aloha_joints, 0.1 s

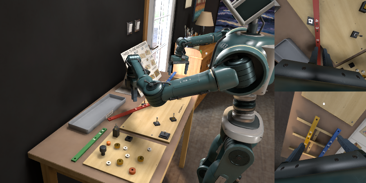R joints 78 80 -89 110 -96 80 -100, 389 -399 104, 1 0 -100, 76 65 0, 110. L joints 65 14 -65 74 64 -101 94, 513 60 88, -6 0 -100, -66 75 4, 17. Torso joints 492. Base. Camera 102 1058 642, 33 -84 -43, -92 -39 4
[1.128, 0.240, -1.133, 1.293, 1.111, -1.771, 1.649, 0.15, 1.362, 1.395, -1.558, 1.915, -1.676, 1.397, -1.743, 1.00, 0.492, 0.000, 0.000, 0.000]

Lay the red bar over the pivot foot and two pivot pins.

[1.109, 0.172, -1.117, 1.122, 1.088, -1.754, 1.784, 0.33, 1.362, 1.395, -1.558, 1.916, -1.676, 1.397, -1.742, 1.00, 0.492, 0.000, 0.000, 0.000]
